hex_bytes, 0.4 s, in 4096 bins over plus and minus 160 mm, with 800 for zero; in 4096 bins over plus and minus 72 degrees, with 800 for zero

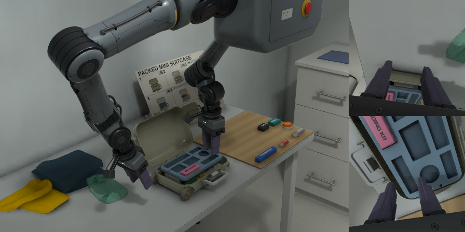R 102 762 1396, -1 100 0, -51 0 86, 38. L -130 759 1194, 26 93 27, -73 0 69, 50. Base. Camera 877, -1 41 91, 100 4 0

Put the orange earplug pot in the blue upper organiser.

26A9958268008049E28CB80080080080080080076F800800800
